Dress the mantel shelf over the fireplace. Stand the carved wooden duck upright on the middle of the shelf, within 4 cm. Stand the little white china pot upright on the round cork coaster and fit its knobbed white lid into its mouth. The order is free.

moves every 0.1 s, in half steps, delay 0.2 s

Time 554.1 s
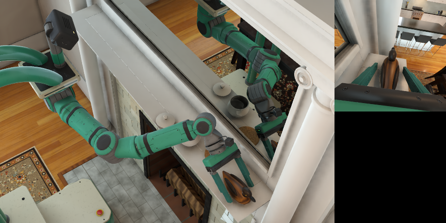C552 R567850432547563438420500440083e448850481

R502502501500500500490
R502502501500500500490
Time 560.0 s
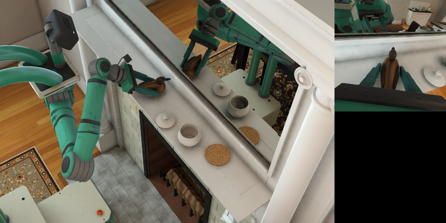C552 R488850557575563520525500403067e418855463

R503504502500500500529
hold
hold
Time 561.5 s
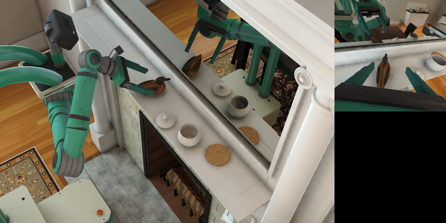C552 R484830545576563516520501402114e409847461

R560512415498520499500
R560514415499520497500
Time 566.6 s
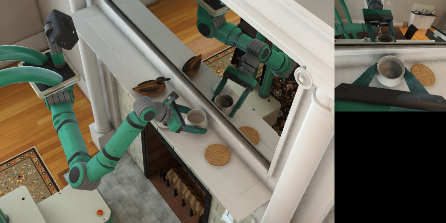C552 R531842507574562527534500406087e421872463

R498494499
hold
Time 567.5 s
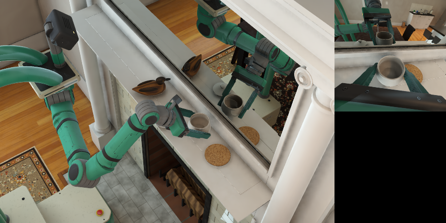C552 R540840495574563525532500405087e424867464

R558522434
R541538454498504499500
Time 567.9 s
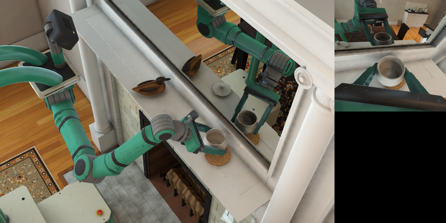C552 R553845478575563521527500404087e429867466

R500516500
R501506503
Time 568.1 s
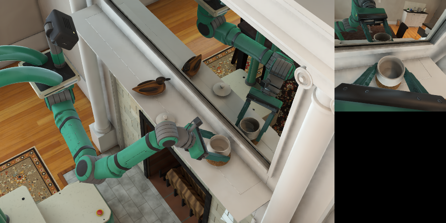C552 R554848477575563520526500403087e429869466

hold
hold
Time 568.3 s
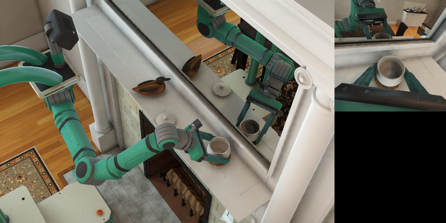C552 R554849476575563520526500403087e429869466

R502504504500500500527
hold
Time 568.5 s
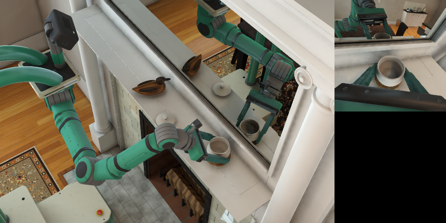C552 R554849477575563520526500403087e429869466

R502504501
hold
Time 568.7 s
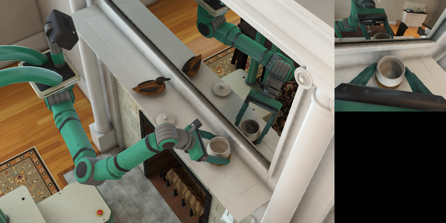C552 R554849477575562520526500403114e429870466

hold
hold
R486480496
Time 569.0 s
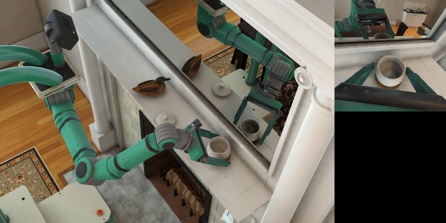C552 R554849477575562520526500403114e429870466

R467456492
R446440496e468464488
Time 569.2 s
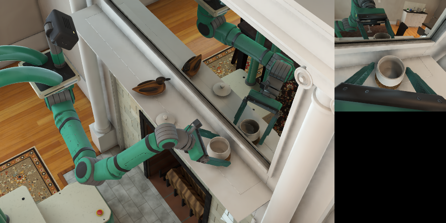C552 R553847476575563520526500403114e428868465

R434438505500502500500
R423448524500508500500
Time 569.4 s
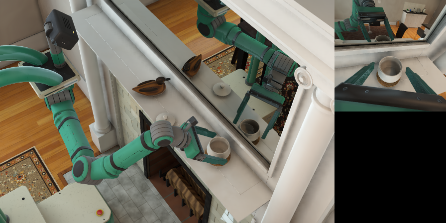C552 R547840476576562520526500403114e425865464

R419470543499514502500
R420490557499518502500
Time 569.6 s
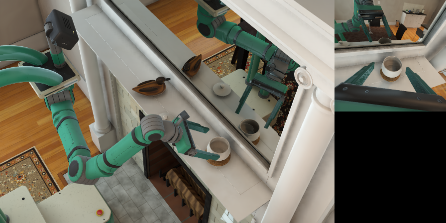C552 R538834478576562518523500403114e420863462

R424504566502520501500
R425512572501520503500
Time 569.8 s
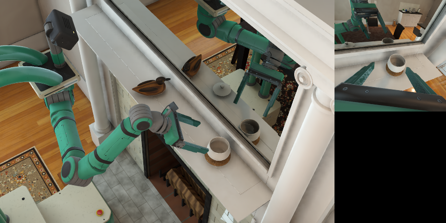C552 R529832484577562512516499401114e414862460

R425512572501520503500
R425512572501520503500
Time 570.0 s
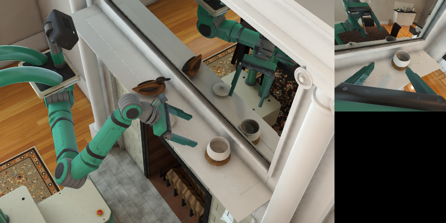C552 R520833491578562506508499400114e409862459

R426512570501522503500e465468496
R427512573501520503500e470460499
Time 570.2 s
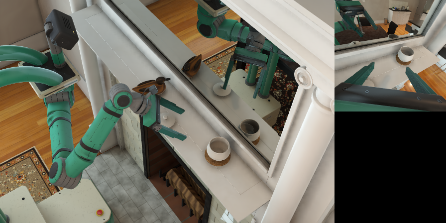C552 R510834501578562498498499400114e404859458

R429512569501520503500
R441510556501516503500e461442503
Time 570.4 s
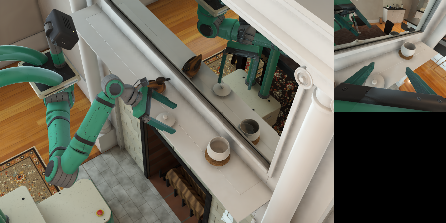C552 R501835508578562491489499401114e402856458

R458508543501512503500e444436504
R478506522e451454504
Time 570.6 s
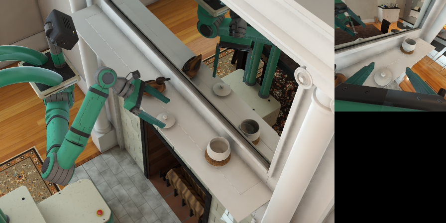C552 R496835513577563488485499401114e399849459

hold
R503504502
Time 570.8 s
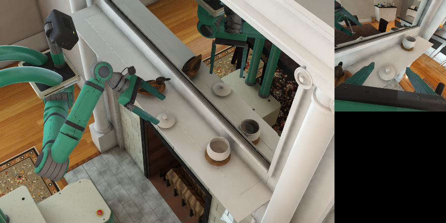C552 R493835515576563485482499402114e395844459

hold
R503506502502500501460
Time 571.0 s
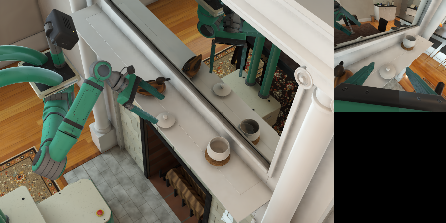C552 R493835516576563486482499402114e395844459

R510520503502500501460
R518536506500500500460
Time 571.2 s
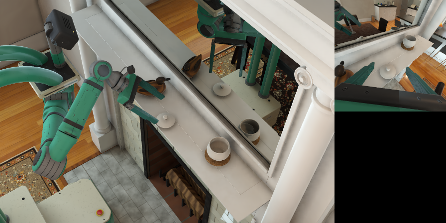C552 R493836516576563486482500402109e395844459

R526546504500500500464
R530546501
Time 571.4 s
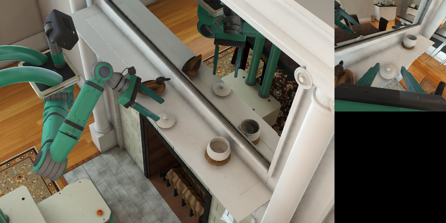C552 R495839516576564486482500402069e396846459

R526538499
R519526500
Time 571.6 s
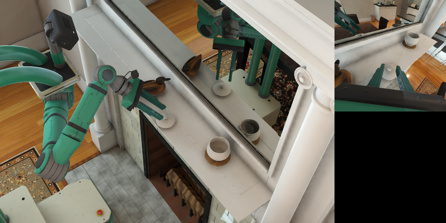C552 R498844516576564486482500402042e398849458

R512514500
hold
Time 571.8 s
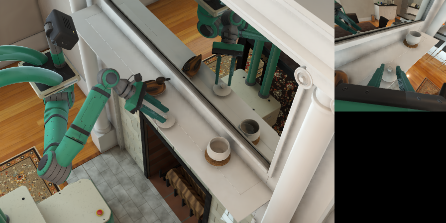C552 R500847516576564486482500402042e398851458

hold
R503502502500500500460
